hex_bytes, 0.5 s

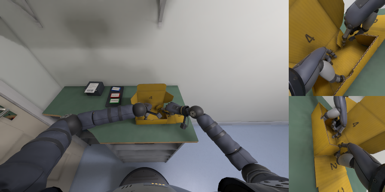R 165 606 392, -12 95 28, -81 -26 52, 0, tips 33 78 95, 29 111 121, 5 40 64, -10 37 59, -22 38 54. L 26 596 374, 1 100 0, -35 1 -94, 48, tips 14 -3 124, 15 -89 125, 6 -44 69, -10 -41 61, -21 -40 56. Base. Head -2 47. Camera 1463, 0 73 68, 100 0 0

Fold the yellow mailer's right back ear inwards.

69558274B7748F9620FFF8008008008017F07FF80080080080080080080080080080080080080080080087680A8238018097ED7FC80080081A7F880180A8087FF7FE800800800800800
